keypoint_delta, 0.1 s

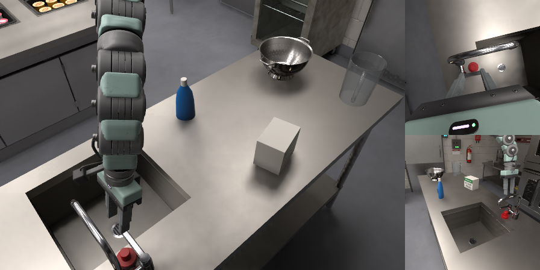R -206 700 400, -18 97 -16, -67 0 75, 44. Base. Camera 1822, 0 72 70, 100 0 0

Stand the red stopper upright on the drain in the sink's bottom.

R500508500 B500500500
